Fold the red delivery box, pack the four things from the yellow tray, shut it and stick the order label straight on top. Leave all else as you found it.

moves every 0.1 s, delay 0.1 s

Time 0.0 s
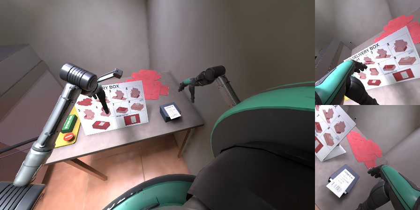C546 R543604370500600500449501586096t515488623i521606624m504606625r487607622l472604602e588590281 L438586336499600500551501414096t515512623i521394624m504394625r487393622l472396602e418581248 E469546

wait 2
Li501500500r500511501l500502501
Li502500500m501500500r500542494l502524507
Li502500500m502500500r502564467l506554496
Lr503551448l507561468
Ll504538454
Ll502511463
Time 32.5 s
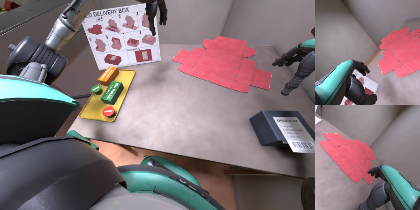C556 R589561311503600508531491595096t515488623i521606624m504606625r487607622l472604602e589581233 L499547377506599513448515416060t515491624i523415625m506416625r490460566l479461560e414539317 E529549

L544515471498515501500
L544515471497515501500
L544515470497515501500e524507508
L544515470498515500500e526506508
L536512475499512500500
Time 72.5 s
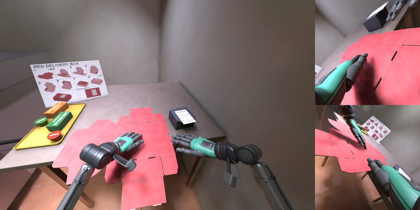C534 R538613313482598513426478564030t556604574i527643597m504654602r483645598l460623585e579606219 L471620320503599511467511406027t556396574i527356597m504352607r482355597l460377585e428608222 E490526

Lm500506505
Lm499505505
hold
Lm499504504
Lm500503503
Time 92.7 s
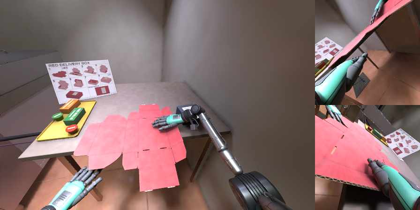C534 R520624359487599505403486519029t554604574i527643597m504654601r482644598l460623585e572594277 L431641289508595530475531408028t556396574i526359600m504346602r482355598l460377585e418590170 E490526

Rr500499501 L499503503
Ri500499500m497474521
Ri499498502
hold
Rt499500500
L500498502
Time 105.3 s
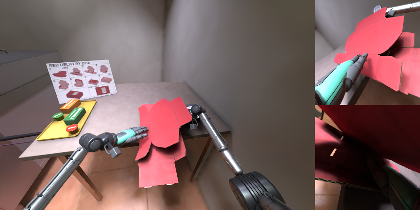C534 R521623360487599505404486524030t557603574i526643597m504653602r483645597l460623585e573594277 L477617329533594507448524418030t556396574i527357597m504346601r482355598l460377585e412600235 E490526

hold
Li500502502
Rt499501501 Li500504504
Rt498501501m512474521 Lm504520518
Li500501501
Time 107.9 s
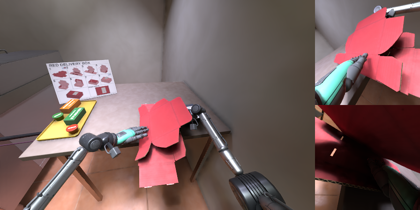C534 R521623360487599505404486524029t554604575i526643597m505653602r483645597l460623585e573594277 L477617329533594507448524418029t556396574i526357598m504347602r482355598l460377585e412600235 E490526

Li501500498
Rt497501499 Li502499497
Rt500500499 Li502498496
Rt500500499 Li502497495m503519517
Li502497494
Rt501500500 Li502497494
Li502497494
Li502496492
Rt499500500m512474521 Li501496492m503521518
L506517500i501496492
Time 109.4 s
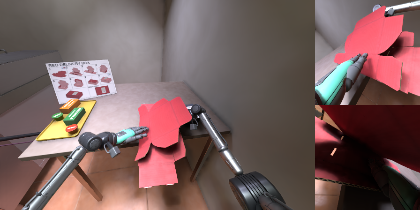C534 R521623360487599505404486523029t552605574i527644596m505655601r483645597l460623585e572594277 L476617328530595505446521418031t556396574i527354594m504346601r482355598l460377585e411599235 E490526

Ri500500501m510473521 L496505498
Rt501500501m510472522 L495504498494504506500m503521518
Rt500500501m510473521 L494503498
Rt498500500i500498502m509472522 L494502498496503505500m502520516
R499517495i500497503 L494501498m502519514
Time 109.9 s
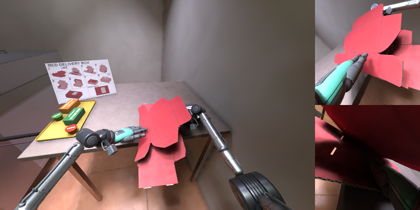C534 R520623359487599505404486523030t554604575i527644596m506654601r483645597l460623585e572594276 L473615327526597503443518420029t556396574i527354594m505351607r482355598l460377585e409598236 E490526

Rt497501500i500498502 L494500499497502504500m501516512
Rt500501500i501500499 L493500499m501512509
Rt501500500i501500500m509472522 L492500499497502503500m501508506
L491500499498502503500m501503502
Rm508471522 L491500500m501500500
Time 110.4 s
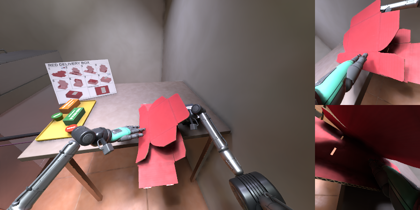C534 R520623359486599505404486523029t552605574i527644596m505654601r483645597l460623585e572594276 L469613326522597501441515421022t556396574i527354594m506364618r482355598l460377585e406596236 E490526

Rt499500500i500499500 L491500500m500496497
Rt498501500 L491500500m499496497
L491500501m499494495
Rt498501500 L490500501i500501501m499492493
Rt500499500i500500501 L490500500m499491492
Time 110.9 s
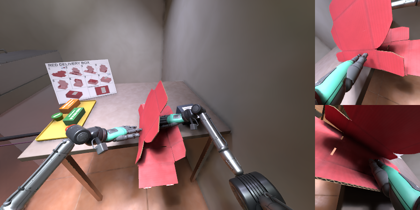C534 R520623359486599505404486523028t550606574i527643596m505654601r483645597l460623585e572594276 L466613325521598501440514421024t556396574i527354594m505359614r482355598l460377585e405595235 E490526

Rt502499500m507471522 L489500500m499491491
Rt502499500 L488500500i500501501m499493493
L487501500i500502502
L487502500i500501501
Ri499500500 L487501500
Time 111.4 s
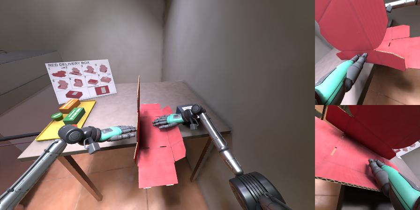C534 R520623359486599505404486523029t551605574i527643597m505654601r483645597l460623585e572594276 L459612325521598501440513421030t556396574i527357597m504346602r482355598l460377585e401593233 E490526

L487501500
L492501501
hold
hold
hold
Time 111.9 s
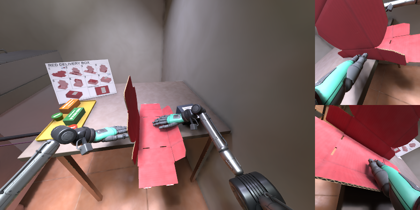C534 R520623359486599505404485523029t551605574i526644597m505654601r483645597l460623585e572594276 L455612324521598501440513421030t556396574i527356597m504346602r482355598l460377585e400592232 E490526

R500514495 L484497492501494502500
R500510495 L468493484502487504500
R500507495m507472522 L460490479503483506500
R500504496 L461490479503483506500
R500501496 L462490479503484506500e486487462
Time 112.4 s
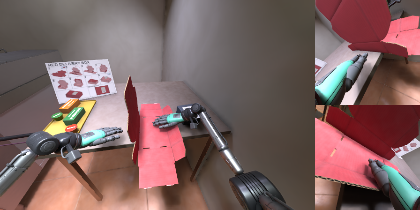C534 R520622359488599504403488523027t551605574i526644597m504651605r483645597l460623585e572594277 L441609317513599508457513411030t556396574i527356597m504346602r482355598l460377585e392588217 E490526

R500497497t503500500i501500500m507476518 L463491480502485506500
R500491497t504499500m506477517 L470493484502487505500
R499486497m504478515 L479495489501491504500
R500480498m503484510 L489498494500495503500
R502474499499499498500m502492504
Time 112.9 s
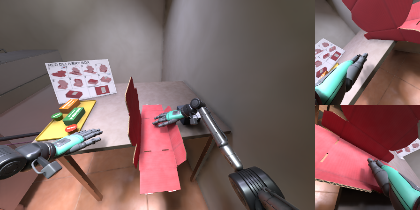C534 R520615357493600502402493521017t555604574i527644597m511628622r483645597l460623585e573591279 L427605309504599513474514404030t556396574i527356597m504346602r482355598l460377585e389584204 E490526

R506466500500499501500m497508495
R511461500500500503500m494519487 L500500500
R517457499501500504500m493520486
R519457499501500505500m496514489
R513472499m498509492
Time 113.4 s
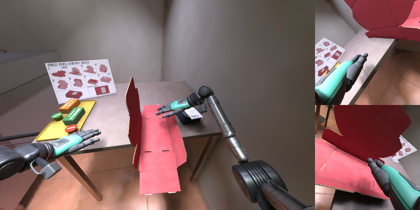C534 R526595357488599503403487520027t555604574i527644597m505648608r483645597l460623585e576587282 L427605309503599513475514404030t556396574i527356597m504346602r482355598l460377585e389584204 E490526

R505490500m499505494
hold
Rm500502497
hold
hold
hold
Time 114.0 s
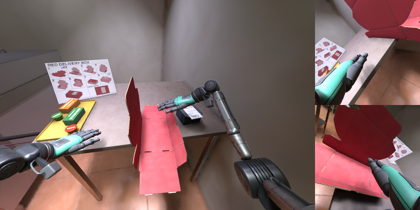C534 R527592357487599503403487521030t555604574i527644597m504653602r483645597l460623585e577586283 L427605309503599513474513404030t556396574i527356597m504346602r482355598l460377585e389584204 E490526

L501499499
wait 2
L500500499
hold
B502499500
B508494500
B517488500
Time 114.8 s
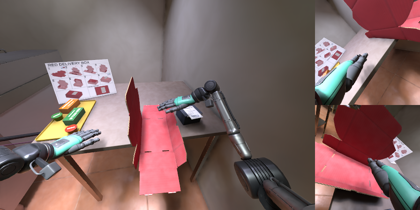C534 R527592357487599503403487521030t555604574i527644597m504654602r483645597l460623585e577586284 L427605309503599513475514404030t556396574i527356597m504346602r482355598l460377585e389584205 E490526

B523484500
B522485500
B514490500
hold
hold
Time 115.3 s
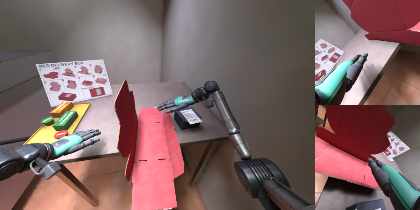C535 R527593356487599502403487521030t555604574i527644597m504654602r483645597l460623585e576585281 L427605308503599512474513404030t556396574i527356597m504346602r482355598l460377585e388583202 E490526

hold
hold
hold
hold
hold
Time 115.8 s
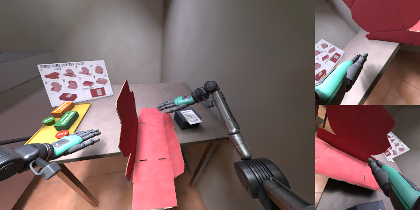C535 R527592357487599503403487521030t555604574i527644597m504654602r483645597l460623585e576586283 L427605309503599513474513404030t556396574i527356597m504346602r482355598l460377585e389583204 E490526

hold
hold
hold
Lr500499499
Lt510508504i499505505m501503502r500500499
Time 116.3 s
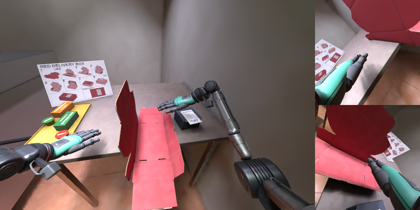C534 R527592357487599503403487521030t555604574i527644597m504654602r483645597l460623585e577586283 L427605309503599513475513404030t556396574i527356597m504346602r482355598l460377585e389584204 E490526

Lt522533521i499512513m501511510r501523517l500508507
Lt514563538i498527522m502525518r504574519l505540519
Lt480586545i498528520m502538519r507599485l515574502
Lt441586530i498520512m501535513r506576454l518572469
Lt446556512i499514506r504533454l506542459
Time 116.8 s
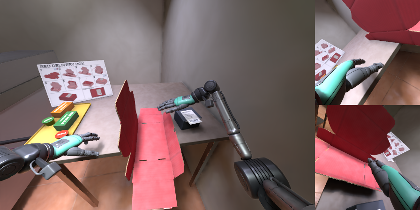C534 R527592357487599503403487521030t555604574i527644597m504654602r483645597l460623585e576586283 L427605309503599513474513404072t563469619i525384620m506379623r488445604l473436599e389584204 E490526

Lt467530499i499507503l506511471
Lr501501493l504500493
Lt495504499m500501500r500500495l502500496
Rt501500500i500499501 Li500501501
Rt514488507i499493508m500496504r500496504 Lt498500500
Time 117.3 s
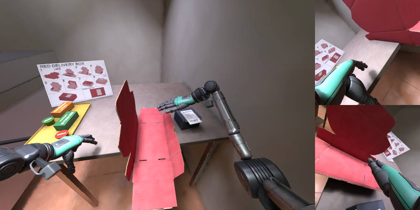C534 R527592357487599503403487521030t555604574i527644597m504654602r483645597l460623585e576586283 L427605309503599513474513404096t517512623i523393624m506393625r490460567l479461561e389584204 E490526

Rt523461525i498483517m501484514r501468520l501488510
Rt509432541i498474521m502470520r504419514l508451519
Rt471412544i498475518m502465518r507403475l517422495
Rt441419527i498478512m501469510r506431452l516433466
Rt448449509r503475458l518468458
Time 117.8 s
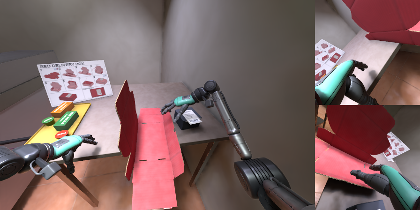C534 R527592357487599503403487521065t569541615i525618619m506625622r487565611l461570603e577586283 L427605309503599513475513404096t515512623i524394624m506393625r490460566l479461560e389584204 E490526

Rt471474498r501497483l507496476
Rt489491497r500499494
R498499497500498500500t496504500i500496501m500495500r500501496l500500497 L496497501501502500500t500496501i500506501m500504500
R493499490500492501500t498512501i500491501m500490500r500501497 L484490503502508498500t500495501i500507501m500505500
R487499483500485502500t499516501i500488501m500488500 L471482506504514497500t500497501i500507501m500505500
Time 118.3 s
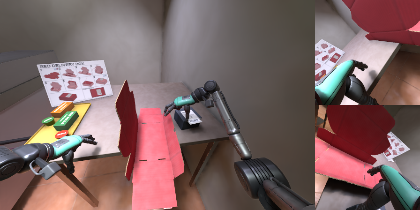C535 R527592356487599503403487519096t515492624i523603625m506604625r490540567l479539560e576586283 L426604309504599514472514405096t516510624i523398625m506396625r490460566l479461560e388582203 E490526

R484499479500482503500t500512500i500488500m500488500 L465478507505517497500t499494500i500505500m500505500
R485499481500483502500t500511500i500489500m500488500 L464478507505517497500t499494500i500505500m500505500
R490500486500488502500t500512500i500489500m500488500 L465478508505517496500i500504500m500505500
R494499492500493501500t500516500i500488500m500488500e502498501 L465478508505517496500t500496500i500504500m500505500
Ri500489500m500488500 L465477508506517496500t500495500i500505500m500505500
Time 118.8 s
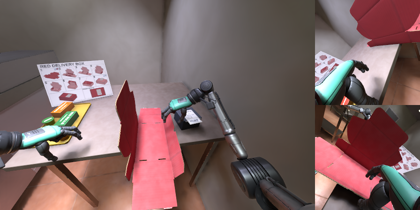C534 R520592348483599499402483493056t515513625i523584626m506585625r490540566l478539560e575586284 L409594313515597519448524418082t515502624i523406625m506403625r490460566l479461560e383576207 E490526

Rt500509500i500488500m500488500 L466478507506517497500t500495500m500505500
Rt500502500i500489500m500488500 L466479507505517497500t500495500i500504500m500505500
Rt500502500i500495500m500495500 L470481506504515497500t500495500i500505500m500505500
Rt500503500i500496500m500496500 L482488504503509498500t500495500m500505500
Rt500506499i500497499m500498499r500500499 L494496501t500495500i500505500m500505500
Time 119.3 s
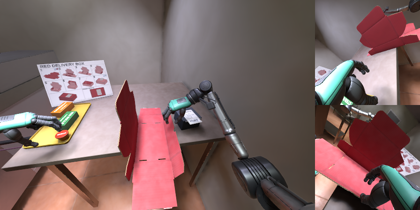C535 R520592347483599499402483492031t515523625i523569626m506569625r490540566l478539560e575586284 L393583317526594522429534439067t515495624i523414625m506411625r490460566l479461560e381572218 E490526

Rt500500499i500499500m500499500 Lt500495500i500505500m500505500
Rt499500500 Lt500495500i500505500m500505500
Rt500499500i500501500 Lt500496500i500505500m500505500
Rm500499500 Lt500496500i500505500m500505500
Rt500501500i500499500 Lt500496500i500505500m500505500
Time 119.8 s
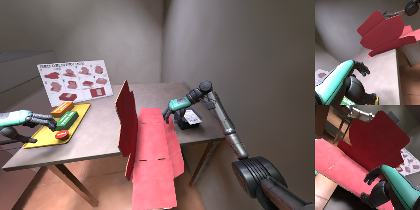C534 R520592347483599499402483492027t515526624i523568625m506568625r490540566l478539560e575586284 L392583317526594522428534439053t515488624i523421625m506419625r490460566l479461560e381572218 E490526

R500500499 Lt500496500i500505500m500505500
R500506499 Lt500496500i500505500m500505500
R500514500 Lt500496500i500505500m500505500
R501520500r500500501 Lt500496500i500505500m500505500
R501520500 Lt500496500i500505500m500505500
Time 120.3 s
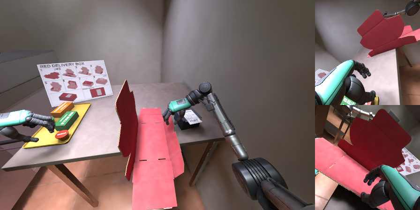C534 R520595347483599499402483492026t515526624i523567625m506567625r490540566l478539560e575587282 L392583317526594522428534439039t515482624i523429626m506427625r490460566l479461560e381572218 E490526

R500520500 Lt500496500i500505500m500505500
R500521500 Lt500496500i500505500m500505500
R499516500 Lt500495500i500505500m500505500
R500508500 Lt500495500i500505500m500505500
Lt500495500i500506500m500505500
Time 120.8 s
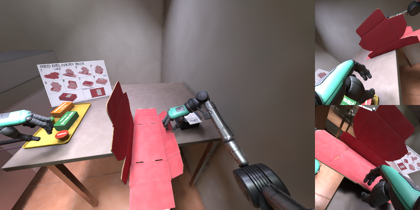C535 R520605347483599499402483492025t515527624i523567625m506567625r490540566l478539560e575590280 L392583317526594522428534439025t515476624i523437626m506435625r490460566l479461560e381572218 E490526

Lt500495500i500506500m500505500
Lt500495500i500506500m500505500
Lt500495500i500506500m500505500
Lt500495500i500506500m500505500
Rt500504500i500495500 Lt500495500i500505500m500505500
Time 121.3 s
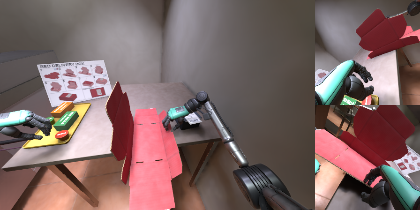C534 R520605347483599499402483492026t515527624i523567625m506567625r490540566l478539560e576590280 L392583317526594522428534439011t515469624i523445626m506441625r490460566l479461560e381572218 E490526

Lt500495500m500505500
Rt500504500i500497500 Lt500495500i500502499m500505500
Rt500504500i500501500 Lt500495500
Lt500495500
Rt500503500 Lt500497500
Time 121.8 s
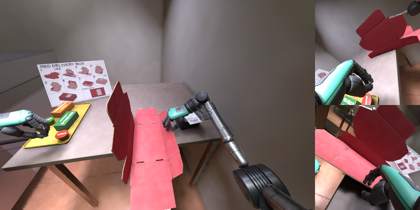C534 R520605347483599499402483492019t515532624i524564626m506567625r490540566l478539560e576590280 L392583317526594522428534439000t515461625i523450625m506449625r490460566l479461560e381572218 E490526

Rt500503500 Lt501489496i499505498m500505497r500499499l500500499
Rt500503500 Lt503475488i497512495m499512493r500500497l500500498
Rt500503500 Lt504471485i496515493m499514491r500500497l501500497
Rt500503500 Lt502482492i497510496m499509495r500500497
Rt500503500 Lt501492496i499506497m499504498r500500497l501499497
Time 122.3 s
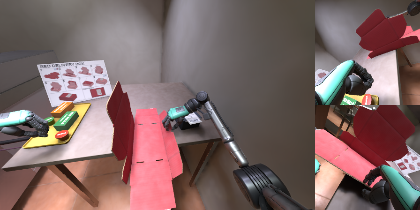C534 R520605347483599499402483492015t515536624i524565626m506567625r490540566l478539560e576590280 L392583317526594522428534439000t515455623i523450625m506452624r490460563l479461558e381572218 E490526

Rt500503500 Lt500501500i503502500m500499501r500500497
Rt500503500 Lt499501500r500500497l500500498
Rt500503500 Lr500499498l500500498
Rt500503500 Ll500499499
Ri500499500 Lt500499499r500498500l500499500
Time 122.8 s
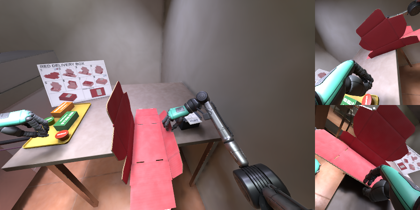C534 R520605347483599499402483492011t515540624i524565626m506567625r490540566l478539560e576590280 L392583317526594522428534439000t515458624i524449626m506451625r490460559l479460554e381572218 E490526

Rt501509496i499493498m500494498r500500499l501500499 Li500501499
Rt503522489i498485495m500487495r500500497l501500497 Lr500500501l500500501
Rt503524488i498485495m499487495
Ri498486495r500500497
Rt503521489m499489496r500500497l500500497 Lt500498499
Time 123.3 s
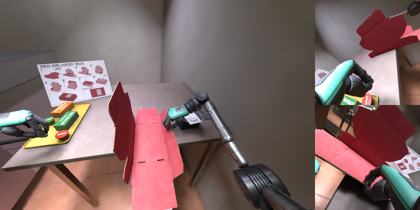C534 R520604347483598499402483492000t516547622i523561625m506562624r490540564l479539557e576590280 L392583317526594522428534439000t515459623i524452625m506451625r491459560l478459554e381572218 E490526

Rt503522488i498486495r500500497
Rt503523487m500489495r500500497
Rt503524487i498485495m500488495l500501498
Rt504525486r500501498
Ri498484494m499487494
Rt504526485r500501498l500501499
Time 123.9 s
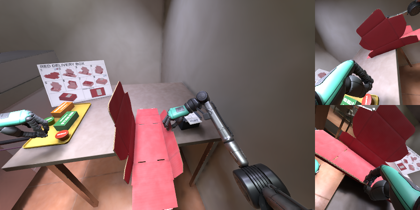C534 R520604347482598499402482492000t516547622i523561625m506562624r490541559l479540553e576590280 L392583317526594522428534439000t515460623i523452625m506451625r490459560l478459555e381572219 E490526

R500498500t504527484i498483493m499486494
R499493500t504528483m499486493r499501499l500501499 Lm500501500
R494491498500502499500t504529482i497482492m499485493r499501499 Lt500498499
R487492496500506500500
R479495494500510500500t505529482i497481492m500485492r500501499l500501499
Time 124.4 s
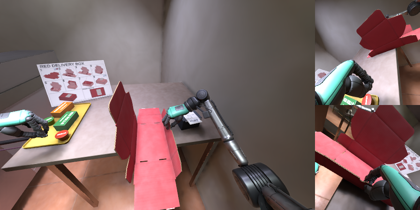C535 R517601346483598499402483495000t515549621i522560625m505561624r490542557l478541552e575590280 L392583317526594522428534439000t515460623i523452625m506452625r490459560l478459555e381572218 E490526

R473497493500514500500
R471499492500516500500
R473500492500518500500
R476500492500519500500m499483491r500501499
R477500492500519500500
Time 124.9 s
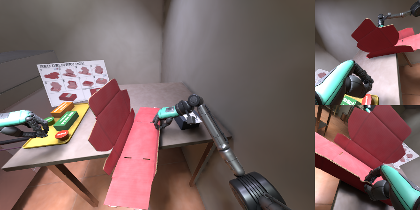C534 R504601343483599504404483524000t515549621i523560625m507562624r490543556l478542551e571596274 L392583317526594522428534439000t515460623i523452625m506452625r490459560l478459555e381572218 E490526

R476500492500519500500
R474500492500520500500
R473500492500520500500
R473500493500519500500
R478500495500515500500
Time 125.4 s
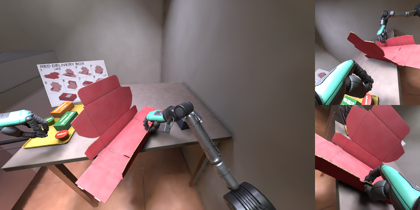C534 R491601339486599509418483555000t515549621i523560625m508561624r490543556l478542551e565601269 L392583317526594522428534439000t515460623i523452625m506452625r490459560l478459555e381572218 E490526

R488500497500508500500
hold
R501500500
hold
Li501498500
